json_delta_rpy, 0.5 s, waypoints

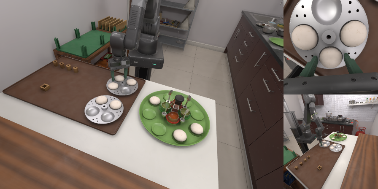R 386 -155 29, 0 0 -100, 48 -88 0, 66. Base. Camera 1092 -43 552, -74 4 -67, -4 99 10

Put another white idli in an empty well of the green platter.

{"arm": {"position": {"x": 0.1, "y": -0.4, "z": -0.5}, "grip": 0.46}}
